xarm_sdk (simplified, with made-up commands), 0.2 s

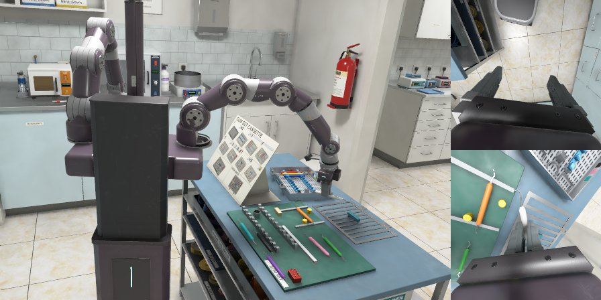R 76 -717 106, 18 -14 -97, 79 -56 23, 11. L 386 148 199, 0 0 -100, 0 100 0, 94. Base. Camera -1230 -185 776, 93 -9 -36, -7 -100 7
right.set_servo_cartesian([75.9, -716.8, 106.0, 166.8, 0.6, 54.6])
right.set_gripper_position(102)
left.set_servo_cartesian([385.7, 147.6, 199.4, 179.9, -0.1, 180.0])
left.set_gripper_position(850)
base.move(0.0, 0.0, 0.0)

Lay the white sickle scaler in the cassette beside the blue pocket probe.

right.set_servo_cartesian([133.3, -714.0, 106.7, 166.3, 0.1, 62.6])
right.set_gripper_position(4)
left.set_servo_cartesian([385.6, 147.7, 199.4, 179.9, 0.0, 180.0])
